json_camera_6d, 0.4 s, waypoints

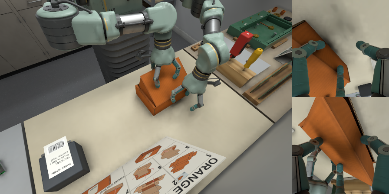R 73 -86 602, 9 65 75, 45 -70 55, 91, tips 0 -52 146, 51 28 146, -45 25 146. L 170 14 606, -15 62 77, 55 70 -45, 80, tips 0 48 147, 41 -23 147, -42 -24 146. Base. Camera 578, 1 -55 -84
{"right": {"position": [0.073, -0.086, 0.602], "rotation": [-0.890, -0.291, 0.352, 0.448, -0.702, 0.554], "gripper": 0.091, "thumb": [0.000, -0.052, 0.146], "index": [0.051, 0.028, 0.146], "middle": [-0.045, 0.025, 0.146]}, "left": {"position": [0.170, 0.014, 0.606], "rotation": [0.819, -0.360, 0.447, 0.554, 0.700, -0.451], "gripper": 0.080, "thumb": [0.000, 0.048, 0.147], "index": [0.041, -0.023, 0.147], "middle": [-0.042, -0.024, 0.146]}, "base": [0.000, 0.000, 0.000]}

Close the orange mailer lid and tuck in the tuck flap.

{"right": {"position": [0.068, -0.082, 0.619], "rotation": [-0.884, -0.251, 0.394, 0.451, -0.679, 0.579], "gripper": 0.090, "thumb": [0.000, -0.053, 0.146], "index": [0.046, 0.026, 0.146], "middle": [-0.046, 0.026, 0.147]}, "left": {"position": [0.170, 0.015, 0.606], "rotation": [0.817, -0.362, 0.449, 0.557, 0.698, -0.450], "gripper": 0.081, "thumb": [0.000, 0.048, 0.147], "index": [0.041, -0.026, 0.147], "middle": [-0.042, -0.024, 0.146]}, "base": [0.000, 0.000, 0.000]}
